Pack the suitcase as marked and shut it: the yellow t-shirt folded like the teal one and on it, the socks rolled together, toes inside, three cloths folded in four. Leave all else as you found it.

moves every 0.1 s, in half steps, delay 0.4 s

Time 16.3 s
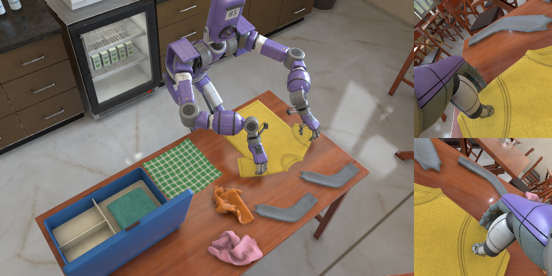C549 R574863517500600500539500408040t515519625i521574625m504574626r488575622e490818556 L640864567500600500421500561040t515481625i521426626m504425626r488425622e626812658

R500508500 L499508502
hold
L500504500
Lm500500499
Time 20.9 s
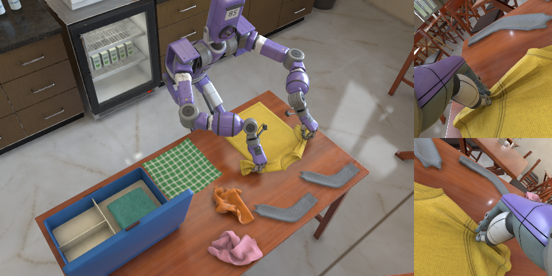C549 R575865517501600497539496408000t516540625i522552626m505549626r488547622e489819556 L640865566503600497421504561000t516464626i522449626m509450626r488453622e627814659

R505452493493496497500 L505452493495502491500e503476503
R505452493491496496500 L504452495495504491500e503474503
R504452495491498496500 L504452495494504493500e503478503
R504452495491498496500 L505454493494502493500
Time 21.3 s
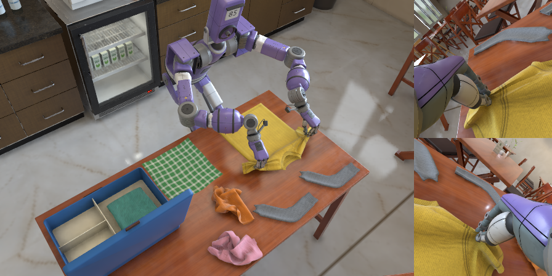C549 R576856515504599491540490409000t516540625i522552626m505549626r488547622e489815555 L641855565508599493422510562000t516464626i522449626m509450626r488453622e628810660

R504462495493498497500 L504462495496502494500
R503474497494498498500 L501474496497502497500
R503486499 L503486499
hold
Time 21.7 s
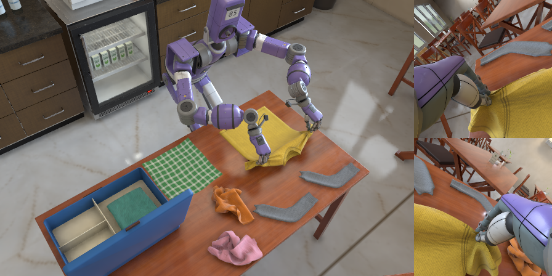C549 R577845514507598484542483411000t516540625i522552626m505549626r488547622e488811554 L642845564513598489425518563000t516464626i522449626m509449626r488453622e628805660

hold
hold
hold
hold
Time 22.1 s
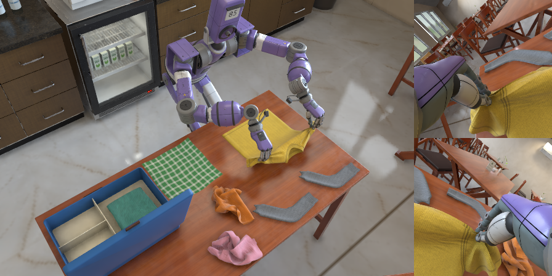C549 R577840513509598481542479412000t516540625i522552626m505549626r488547622e488810554 L643840563515598487426520564000t516464626i522449626m509449626r488453622e628804660

hold
R501482496497498497500 L501482498495502496500
R502462494491496494500 L502462494492504493500
R503442493486494492500 L503442493489506489500
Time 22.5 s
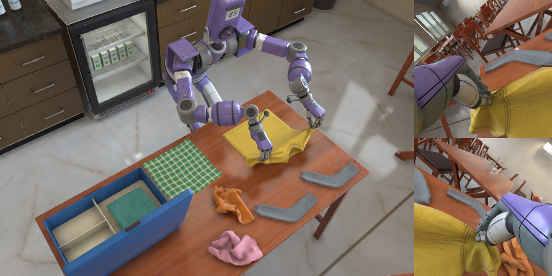C549 R577840513509598481542479412000t516540625i522552626m505549626r488547622e488810554 L643840563515598487426520564000t516464626i522449626m508449626r488453622e628804660

R504434489484492491500e488474497 L506434490488508487500e502476512
R508432486485490490500 L509432489486508486500e503474510
R509430484485490490500 L509430484486510488500
R509434484484492491500 L509434484486510488500
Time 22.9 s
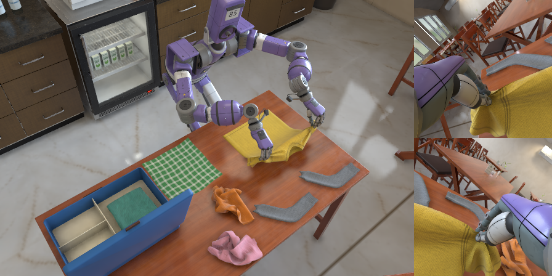C549 R578834512512597477544474414000t516540625i522552626m505549626r488547622e487808554 L643834562519597482428526564000t516464626i522449626m509449626r488453622e629802661

R509430482483492489500 L511432483486508486500
R511432483483492489500 L513432484486508486500
R510432480483492489500e499478502 L512432481486508488500e500480500
R513436479484490491500 L512436481486508488500e497480501
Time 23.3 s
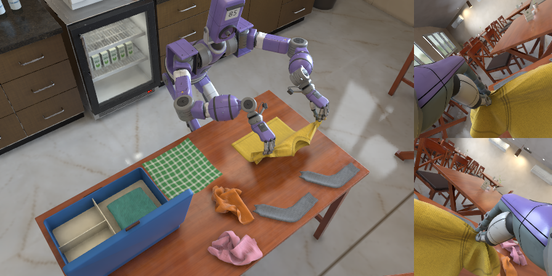C549 R580819509521592467547461421000t516540625i522552626m505549626r488547622e485803554 L645819559526592471436539566000t516463626i522449626m509449626r488453622e629797663

R511438479484492491500 L512436481486508486500
R513438479483494489500 L513438479486508486500
R513434477483494489500 L513434477484506487500
R514436476483496489500 L516436476484504487500
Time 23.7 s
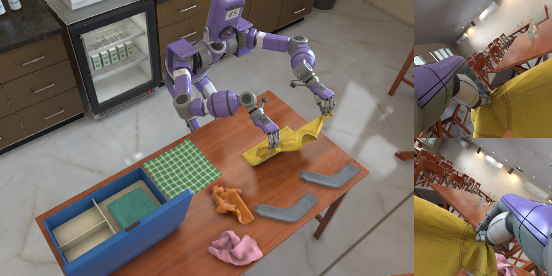C549 R583804504530585457548448430000t516540625i522552626m505549626r488547622e485799554 L648803554533585460444552565000t516463626i522449626m509449626r488453622e628793663

R515436474484498487500 L517438474484502487500
R518442473486500488500e522480505 L518440473485500490500e487482478
R518442471485500490500 L518442473485500490500e486482477
R516452476487500490500 L513452477487500490500e487484480
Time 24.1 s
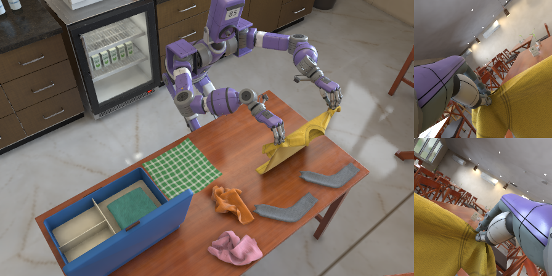C549 R586791500537578450548438438000t516540625i522552626m505549626r488547622e487797554 L651791550538578451452562562000t517463626i522449626m509449626r488453622e627791661

R509468482490500492500 L511468483490500492500e490492481
R506484491 L506482490
hold
hold
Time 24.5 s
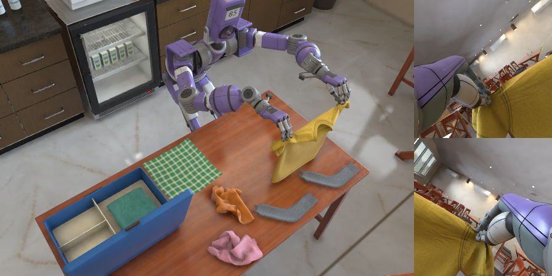C549 R590776493545568441542426447000t516540625i522552626m505549626r488547622e493792555 L655776543545567441459574554000t517463626i522449626m509449626r488453622e624787655

hold
hold
hold
hold
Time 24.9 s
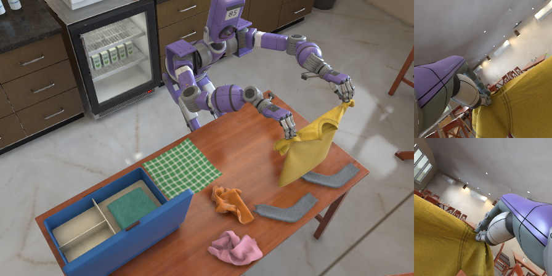C549 R591773491547564440540424449000t516540625i522552626m505549626r488547622e494792556 L656773541546564439461577551000t517463626i522449626m509449626r488453622e623787654

hold
hold
hold
hold
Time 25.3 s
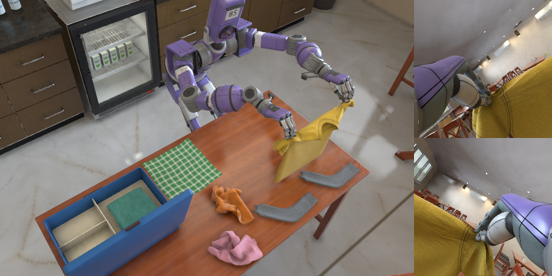C549 R591773491547564439539424449000t516540625i522552626m505549626r488547622e494792556 L656773541546564439461577551000t517463626i522449626m509449626r488453622e623787654

hold
hold
hold
hold
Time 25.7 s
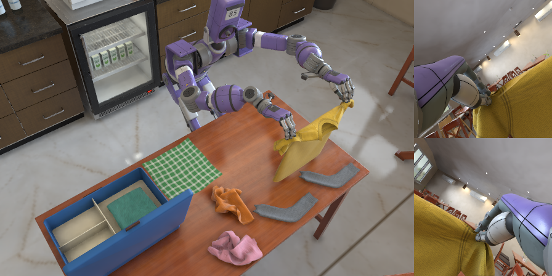C549 R591773491547564440539424449000t516540625i522552626m505549626r488547622e494792556 L656773541546564439461577551000t517463626i522449626m509449626r488453622e623787654

hold
hold
hold
hold
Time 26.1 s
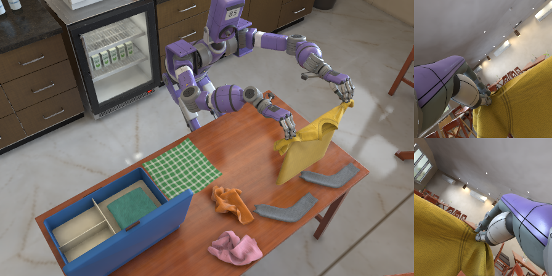C549 R591773491547564440539424449000t516540625i522552626m505549626r488547622e494792556 L656773541546564439461577551000t517463626i522449626m509449626r488453622e623787654

hold
hold
hold
hold
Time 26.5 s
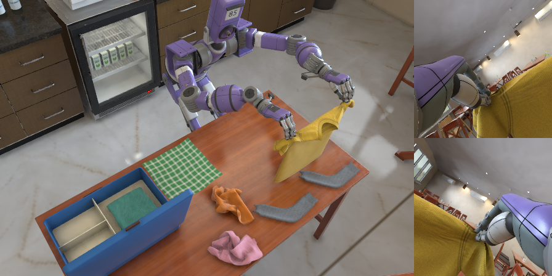C549 R591773491547564440539424449000t516540625i522552626m505549626r488547622e494792556 L656773541546564439461577551000t517463626i522449626m509449626r488453622e623787654

hold
hold
hold
hold
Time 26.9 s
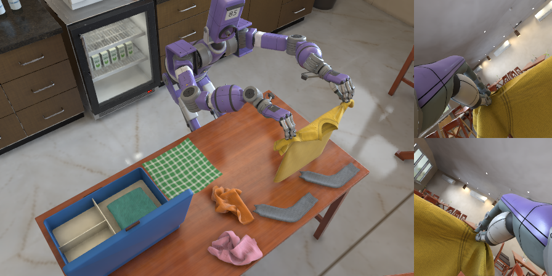C549 R591773491547564440539424449000t516540625i522552626m505549626r488547622e494792556 L656773541546564439461577551000t517463626i522449626m509449626r488453622e623787654

hold
hold
hold
hold
